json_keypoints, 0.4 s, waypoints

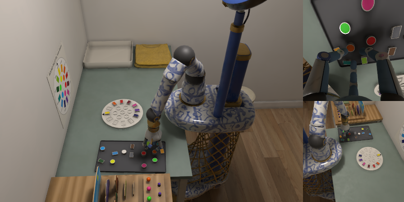R 305 274 52, 0 0 -100, 72 -69 0, 34, tips 0 -25 147, 22 12 147, -22 13 147. Base. Camera 347 1234 1262, -3 -74 -67, -100 4 0
{"arm": {"points": [304.5, 274.1, 172.0, 285.0, 292.2, 51.9, 324.1, 254.9, 52.1], "thumb": [0.0, -24.7, 147.0], "index": [21.5, 12.4, 146.8], "middle": [-22.0, 12.8, 146.7]}, "base": [0.0, 0.0, 0.000]}

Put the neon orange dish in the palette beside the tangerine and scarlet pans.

{"arm": {"points": [299.4, 281.0, 164.6, 279.8, 299.6, 44.6, 319.1, 262.8, 44.6], "thumb": [0.0, -25.4, 146.7], "index": [20.9, 12.5, 146.7], "middle": [-22.3, 13.0, 146.8]}}
